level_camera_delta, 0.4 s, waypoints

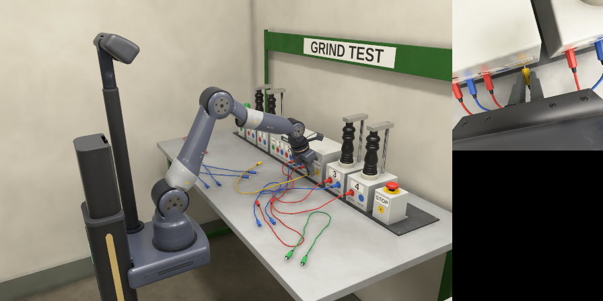R 313 671 1416, 37 91 17, 42 0 -91, 11. Base. Camera 1581, -2 37 93, 100 5 0

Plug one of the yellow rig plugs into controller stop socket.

R515500508500500499489 B500500500
